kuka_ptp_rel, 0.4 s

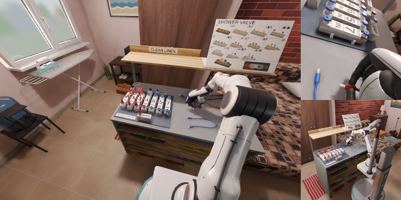R joints 12 34 80 5 79 -111, 663 -48 914, -15 -17 -97, 39 90 -22, 0, tips 23 52 154, 27 79 156, 9 64 89, -14 61 80, -31 59 72. Torso joints 470. Base. Head 14 43. Camera 23 175 1541, 71 17 -69, 23 -97 0

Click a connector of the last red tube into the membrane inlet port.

PTP_REL {A1 1.00, A2 -8.34, A3 -1.08, A4 -5.93, A5 6.34, A6 1.68}
